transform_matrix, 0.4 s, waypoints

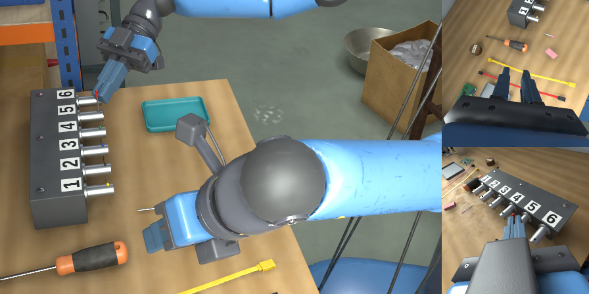R 591 -300 82, 66 59 -47, 66 -75 0, 2. L 614 151 174, 31 -56 -77, -95 -18 -26, 24. Camera 759 638 710, -31 -72 -62, -93 37 4
right matrix: 0.350 0.663 0.661 0.591 0.311 -0.748 0.586 -0.300 0.884 0.000 -0.468 0.082; gripper: 0.002
left matrix: -0.009 -0.949 0.315 0.614 -0.809 -0.178 -0.560 0.151 0.588 -0.260 -0.766 0.174; gripper: 0.024

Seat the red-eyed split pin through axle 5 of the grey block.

right matrix: 0.350 0.664 0.661 0.591 0.315 -0.747 0.585 -0.300 0.882 0.003 -0.471 0.074; gripper: 0.000
left matrix: -0.019 -0.950 0.312 0.614 -0.815 -0.166 -0.555 0.151 0.579 -0.265 -0.771 0.173
